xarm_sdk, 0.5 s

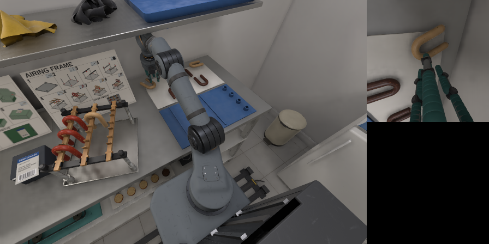R 784 -100 64, 31 -11 -95, 73 67 16, 38. Base. Camera 5 132 669, 51 -30 -81, -50 -87 0
arm.set_servo_cartesian([784.1, -100.2, 64.0, 170.3, 16.4, 129.8])
arm.set_gripper_position(250)
base.move(0.0, 0.0, 0.0)

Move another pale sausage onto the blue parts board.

arm.set_servo_cartesian([786.9, -98.5, 51.3, 170.1, 16.9, 130.4])
base.move(0.1, -0.1, 0.0)
